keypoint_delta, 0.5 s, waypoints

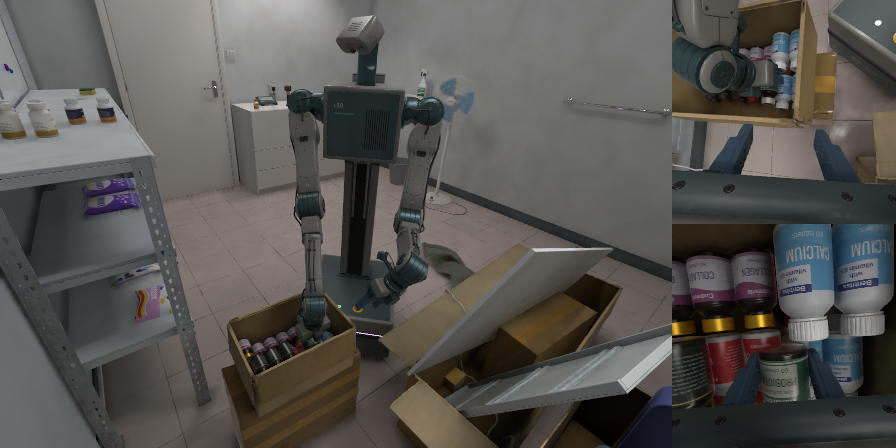R -59 915 805, -6 98 21, 84 -7 54, 46. L 120 690 755, -50 84 20, 79 34 52, 63. Camera 1354, 1 47 88, 100 -3 0

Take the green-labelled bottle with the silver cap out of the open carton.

R500500502488501492512499508 L500499500
